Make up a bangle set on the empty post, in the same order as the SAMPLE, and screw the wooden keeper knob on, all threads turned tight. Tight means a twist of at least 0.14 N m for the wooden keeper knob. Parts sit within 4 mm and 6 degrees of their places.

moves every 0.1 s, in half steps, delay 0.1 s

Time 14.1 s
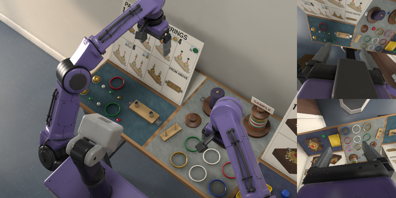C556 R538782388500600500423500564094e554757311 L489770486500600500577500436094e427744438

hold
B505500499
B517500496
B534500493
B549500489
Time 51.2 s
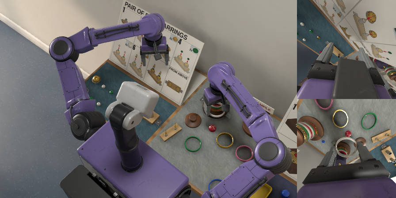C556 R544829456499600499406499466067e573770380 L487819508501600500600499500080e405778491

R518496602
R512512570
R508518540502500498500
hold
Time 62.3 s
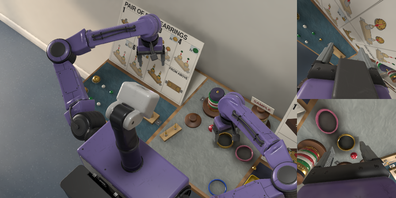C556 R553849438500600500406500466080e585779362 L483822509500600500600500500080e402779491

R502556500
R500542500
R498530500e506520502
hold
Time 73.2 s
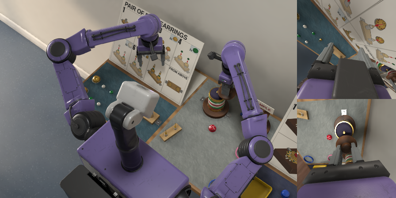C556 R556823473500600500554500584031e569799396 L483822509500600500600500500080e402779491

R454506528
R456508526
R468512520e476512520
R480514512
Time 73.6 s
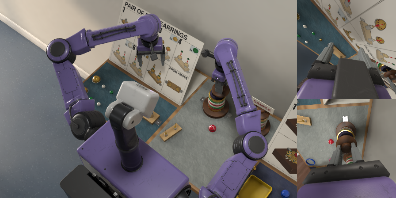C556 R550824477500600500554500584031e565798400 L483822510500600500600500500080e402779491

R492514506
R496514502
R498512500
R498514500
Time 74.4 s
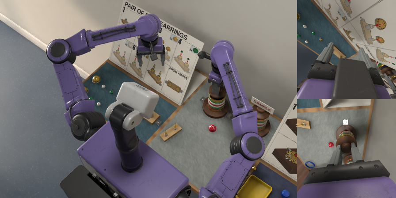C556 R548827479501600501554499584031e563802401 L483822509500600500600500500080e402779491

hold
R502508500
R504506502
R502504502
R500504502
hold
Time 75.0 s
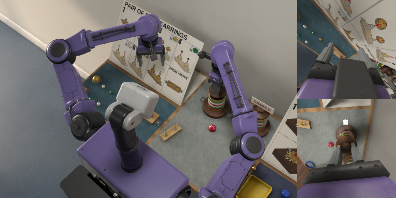C556 R548827479500600500554500584031e563802401 L483822509500600500600500500080e402780491

R498504500
hold
R498504498
R498504496
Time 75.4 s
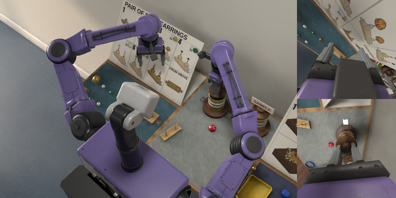C556 R548827479501600500554499584031e563801401 L483822509500600500600500500080e402780491

R500504496
R502504496
R504504498
R506504500
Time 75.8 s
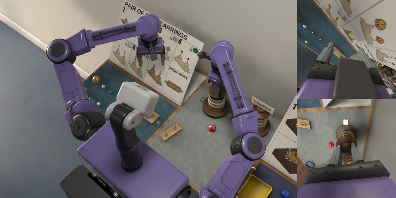C556 R548827478500600501554499584031e563802401 L483822510500600500600500500080e402779491

hold
R506504502
R504506504
R498504502
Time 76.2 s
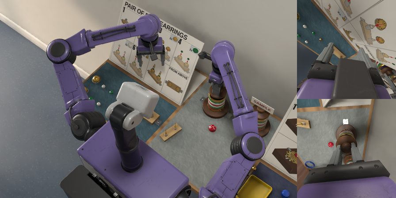C556 R548828478500600500554500584031e563802401 L483822509500600500600500500080e402780491

R498506500
hold
hold
hold
R498504500500546502500
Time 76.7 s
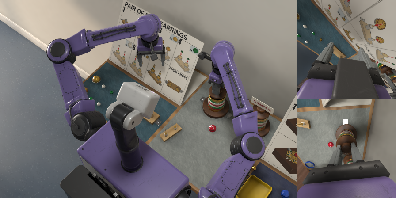C556 R548828478500600500554500584031e563802401 L483822509500600500600500500080e403779491

R498504500500592502500e508480494
R498504500500632500500
R498504500500646500500e510468488
R498504500500652500500
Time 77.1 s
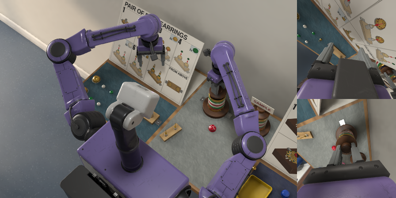C556 R548828478500600500580500560031e564799400 L483822509500600500600500500080e402779491

R498504500500652500500
R498504500500654500500e504458490
R500504500500652500500
R500504500500654502500
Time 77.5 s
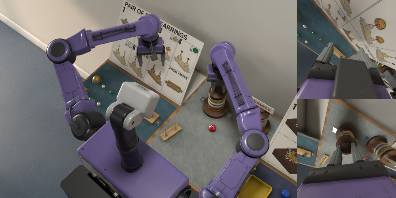C556 R548828478500600500598500482031e565792398 L483822509500600500600500500080e402779491

R500504500500652502500e498460492
R500504500500652500500
R500502500500652500500e492462494
R500502500500654500500
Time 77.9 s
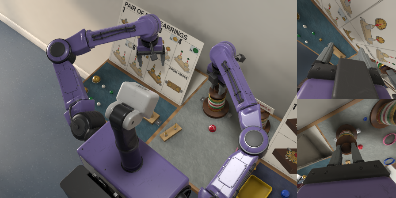C556 R548828478500600500561500421031e565786397 L483822509500600500600500500080e402779491

R500502500500654500500
R500502500500652500500e486460496
R500502500500652500500
R500502500500652500500
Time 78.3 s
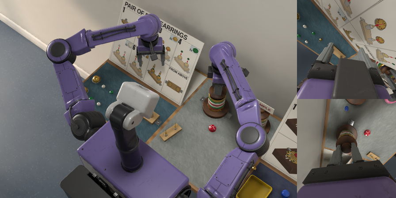C556 R548828478500600500472500404031e563779396 L483822509500600500600500500080e402779491

R500502500500652502500e480462496
R500502500500650500500
R500502500500650500500e476468498
R498502500500650500500
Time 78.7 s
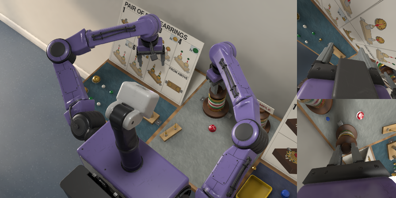C556 R548828478500600500410500456031e560772395 L483822509500600500600500500080e402779491

R498502500500652500500
R498502500500652500500e470466500
R498502500500652500500
R498502500500652500500
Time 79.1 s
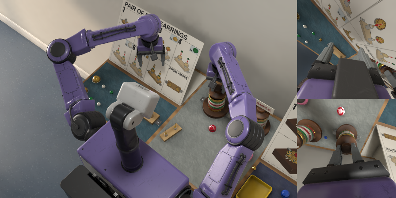C556 R548828478500600500407500536031e555767395 L483822509500600500600500500080e403779491

R498502500500652500500e464472502
R498502500500650500500
R498502500500650500500
R498502500500650500500
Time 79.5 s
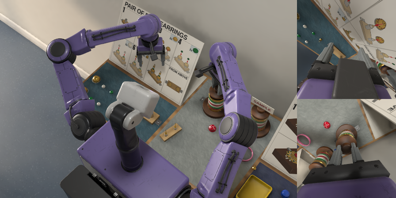C556 R548829478500600500464500593031e550762395 L483822509500600500600500500080e402779491

R498502500500646500500e460480504
R498502500500622500500
R498502500500590500500
R498502500500552500500
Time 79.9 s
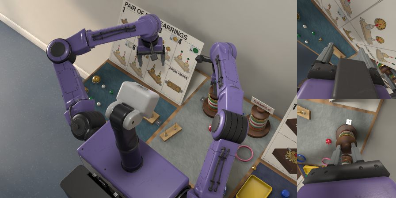C556 R548829478500600500542500591031e543759396 L483822509500600500600500500080e402779491

R498500500500526500500
hold
hold
hold
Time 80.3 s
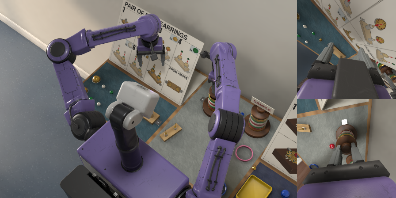C556 R548829478500600500562500579031e541758396 L483822509500600500600500500080e402779491

hold
R498502500500498500513
hold
hold
R500500500500500500500
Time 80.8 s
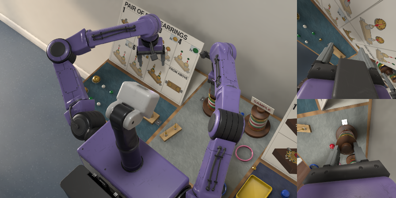C556 R548829478500600500562500579044e541758396 L483822509500600500600500500080e402779491

R502498500500476500500
R502498500500432500500
R500498500500388500500e534516496
R500500500500362500500
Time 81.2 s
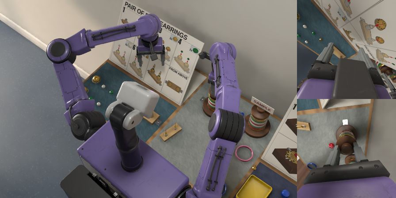C556 R548829479500600500553500585044e542758396 L483822509500600500600500500080e402779491

R500502500500352500500
R502500500500350500500e544526496
R502500500500350500500
R500500500500350500500
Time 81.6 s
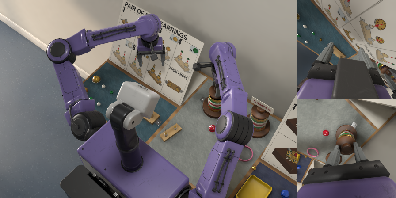C556 R548829479500600500478500598044e548761396 L483822510500600500600500500080e402779491

R500500500500350500500
R500500498500350500500e538532498
R500500498500350500500
R502500498500350500500
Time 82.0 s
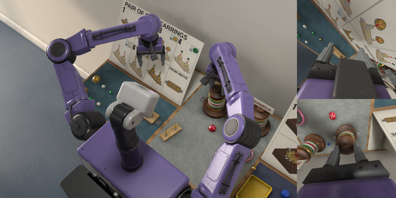C556 R548829479500600500413500550044e554766395 L483822510500600500600500500080e402779491

R502500500500350500500e530538502
R500500500500350500500
R500500500500350500500e526544504
R500500500500350500500
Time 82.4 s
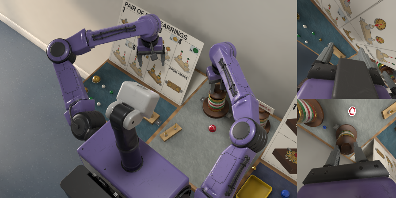C556 R548829478500600500404500470044e559771395 L483822509500600500600500500080e402779491

R500500500500350500500
R500500500500350500500e518542506
R500500500500350500500
R500500500500350500500
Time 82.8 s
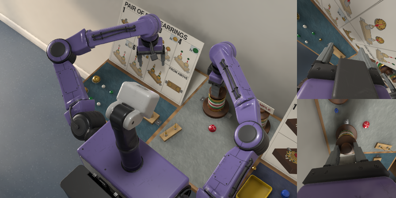C556 R548829478500600500448500415044e562778396 L483822510500600500600500500080e402779491

R500500500500348500500e512544504
R500500500500348500500
R500500500500348500500e508548506
R500502500502350500500
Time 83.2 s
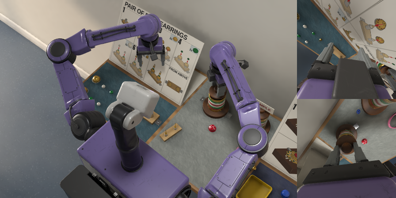C556 R548829479500600500538500407044e564784397 L483822509500600500600500500080e402779491

R500502500502350500500e506546506
R500500500500350500500
R500500500500350500500e498544508
R500500500500350500500
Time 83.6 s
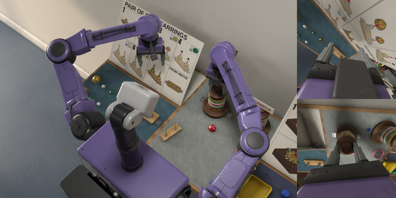C556 R548829479500600500590500455044e565791398 L483822510500600500600500500080e402779491

R500502500500350500500e494546510
R500500500500350500500
R500500498500366500500e490544510
R500500500500394500500
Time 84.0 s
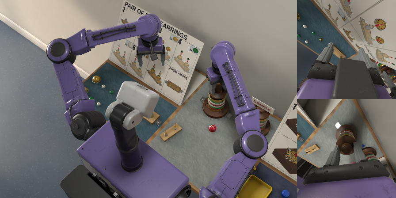C556 R548829479500600500589500545044e564798400 L483822510500600500600500500080e402779491

R500500500500430500500
R500500500500462500500
hold
hold
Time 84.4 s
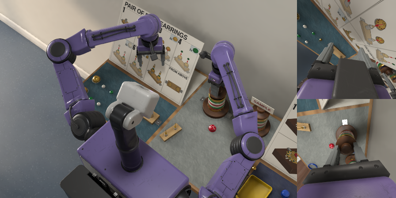C556 R548829479500600500559500581044e563802401 L483822510500600500600500500080e402779491

R500500500500500500476
hold
R500500500
hold
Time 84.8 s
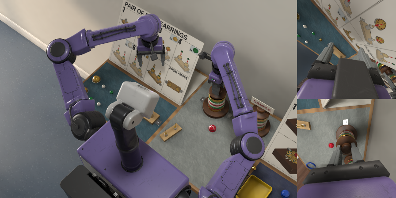C556 R548829479500600500556500583031e563802401 L483822509500600500600500500080e402779491

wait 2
R500500500500546500500
R500500500500592500500e508474494
R500500500500632500500
R500500500500646500500e510458490
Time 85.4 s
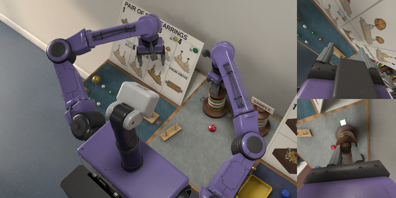C556 R548829479500600500576500565031e564801401 L483822509500600500600500500080e402779491

R500500500500650500500
R500500498500652500500e506456492
R500500498500652500500
R500500498500652500500e502462492
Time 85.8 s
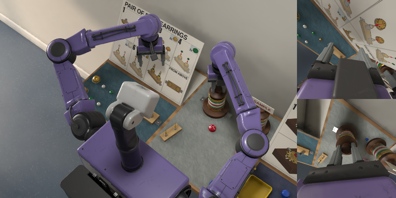C556 R548829479500600500599500489031e565794399 L483822509500600500600500500080e402779491

R498500498500652500500
R498498500498652500500
R498498500498650500500e490458494
R498498500500650500500
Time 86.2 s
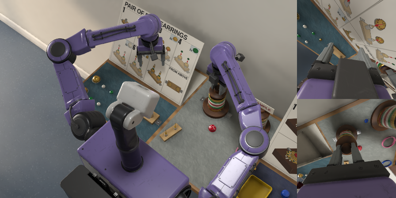C556 R548829479500600500566500425031e565787397 L483822510500600500600500500080e402779491

R498498500500650500500
R498498500500652500500e488458494
R498498500500652500500
R498498500500652500500
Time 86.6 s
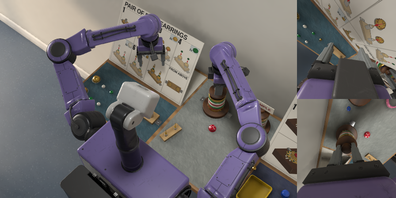C556 R548829478500600500480500402031e564780396 L484822509500600500600500500080e403779491

R498498500500652500500e480460496
R498498500500652500500
R498498500500650500500
R498498502500650500500e474464498
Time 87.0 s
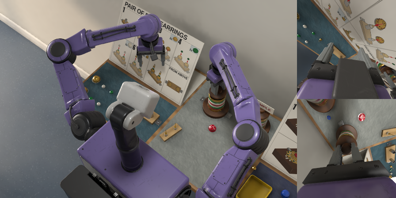C556 R548829478500600500414500449031e561774395 L483822509500600500600500500080e402779491

R498498502500650500500
R498498502500652500500
R498498502500652500500e468468500
R498498502500652500500
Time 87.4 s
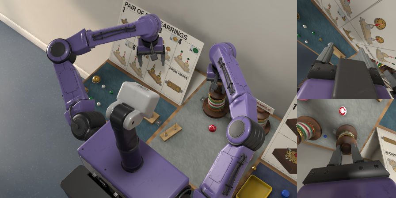C556 R548829478500600500404500529031e556768395 L483822509500600500600500500080e402779491

R500498502500652500500
R500498502500652500500e464472500
R500498502500652500500
R500498500500650500500
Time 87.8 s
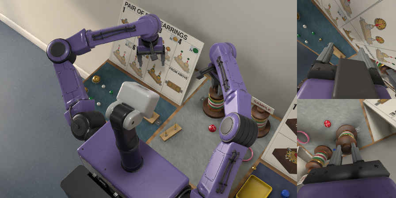C556 R548829478500600499448500586031e551763395 L483822509500600500600500500080e402779491

R500498500500650500500e458476502
R500498500500646498500
R500498500500622498500
R500498500500590498500
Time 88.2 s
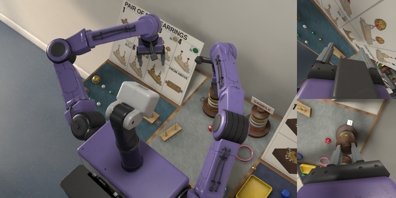C556 R548829478499600500537500593031e544759396 L483822510500600500600500500080e402779491

R500498500500552498500
hold
hold
hold
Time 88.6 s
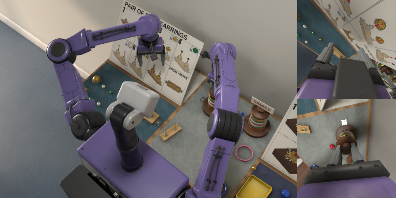C556 R548829479500600500563500577031e540758396 L483822510500600500600500500080e402779491

hold
hold
hold
R500496500
hold
hold
R500494498500500500513
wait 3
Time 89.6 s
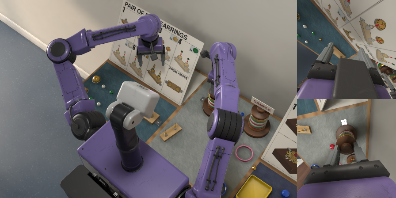C556 R548828478500600500564500577044e540758396 L483822510500600500600500500080e402779491

R500502500500494500500
R500502500500454500500e520508498
R500502500500410500500
R500500500500372500500
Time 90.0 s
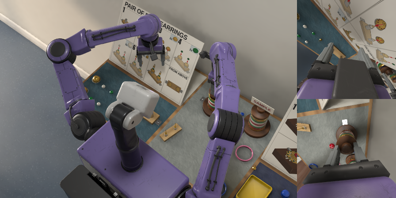C556 R548828478500600500560500580044e541758396 L483822510500600500600500500080e402779491

R502500500500356500500e544520494
R500500500500350500500
R500500500500348500500
R500500500500348500500e542530496
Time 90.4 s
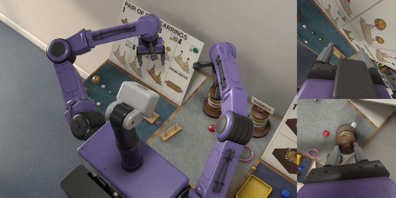C556 R548829478500600500481500598044e547761396 L483822510500600500600500500080e402779491

R500500500500348500500
R500500500500350500500
R502498500500350500500
R500500498500350500500e534534500
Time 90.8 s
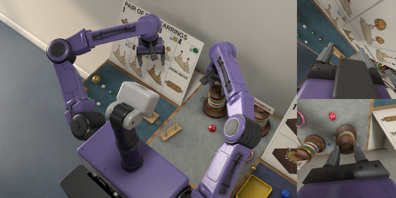C556 R548829479500600500415500552044e554765395 L483822510500600500600500500080e402779491

R500500498500348500500
R500500498500348500500
R502500500500348500500e528540502
R500500500500350500500
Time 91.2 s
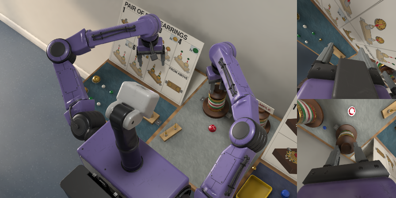C556 R548828478500600500404500472044e559770395 L483822510500600500600500500080e402779491

R500500500500350500500e524546506
R500500500500350500500
R500500500500348500500
R500500500500348500500e514542506
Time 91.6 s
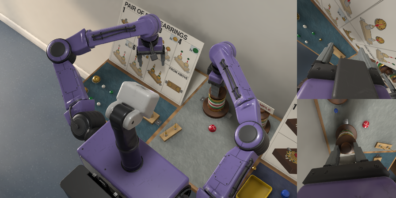C556 R548828478500600500447500415044e562777396 L483822509500600500600500500080e402779491

R500500500500348500500
R500500500500350500500e510544508
R500500500500350500500
R500500500500350500500e506548508
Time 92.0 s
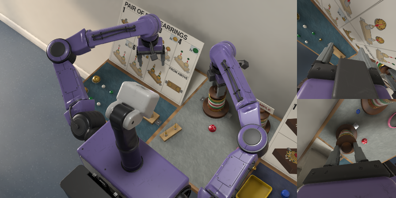C556 R548828478500600500527500404044e564783397 L483822510500600500600500500080e402779491

R500500500502348500500
R500500500502348500500
R500502500500348500500e500546508
R500502498500348500500
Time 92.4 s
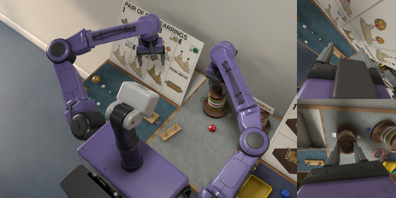C556 R548828479500600500593500464044e565790398 L483822510500600500600500500080e402779491

R500500500500348500500e494550510
R500500500500350500500
R500500500500354500500
R500500500500378500500e490536508
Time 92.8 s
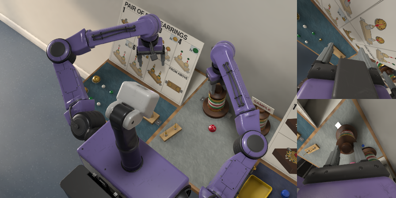C556 R548828478500600500589500545044e565797400 L483822510500600500600500500080e402779491

R500500500500410500500
R500500500500448500500
hold
hold
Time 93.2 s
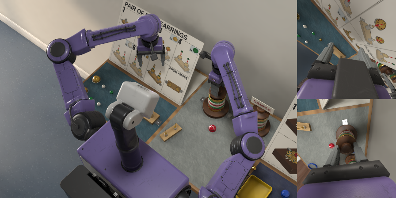C556 R548828479500600500557500582044e563802401 L483822510500600500600500500080e402779491

R500500498500498500476
hold
hold
hold
hold
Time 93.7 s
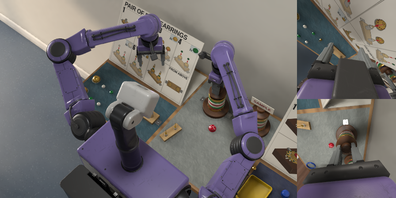C556 R548828479500600500556500583031e563802401 L483822510500600500600500500080e402779491

hold
R500500498500544500500
R500500498500588500500e510476490
R500500498500626500500
R500500498500640500500e510462490
R500500498500644500500
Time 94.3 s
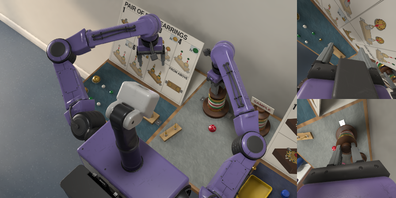C556 R548828479500600500580500559031e564799400 L483822510500600500600500500080e402779491

R500500498500644500500e506458490
R500500498500644500500
R498500498498644500500e500460490
R498500498498644500500
